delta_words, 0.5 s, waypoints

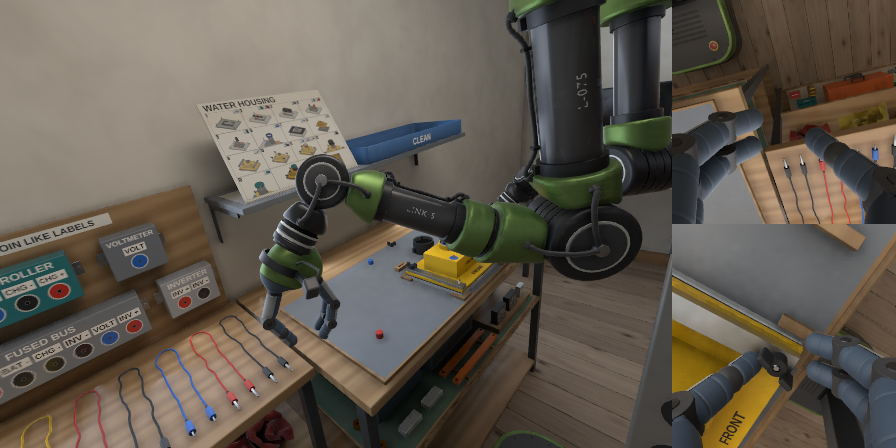R 462 518 963, -9 100 2, 96 9 -25, 32, tips 0 -25 145, 12 24 147, -12 24 146. L -99 322 408, 0 100 -1, -92 -1 -38, 32, tips 0 25 145, 12 -24 147, -12 -24 147. Base. Camera 586, -5 35 94, 99 16 0

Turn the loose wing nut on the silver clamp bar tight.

R right 7 up 1 away 5 tipaway 0 close 11t500502500i500501499m500500500 L near 1t500500500i500500500m500500500 B500500500
